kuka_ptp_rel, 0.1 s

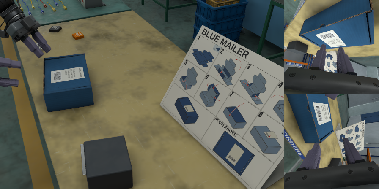R joints -13 4 -20 111 -1 -27 91, 512 -61 1003, 87 34 -35, 33 10 94, 56. L joints 10 15 -21 106 -34 -62 40, 550 88 1002, 62 -26 -74, 39 92 0, 29. Torso joints 558. Base. Camera 928 -792 1489, -3 80 -60, 100 4 0

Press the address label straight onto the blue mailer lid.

L: PTP_REL {A1 -1.67, A2 -2.69, A3 5.74, A4 3.37, A5 -8.87, A6 -2.07, A7 3.06}
L: GRIP(56.9)
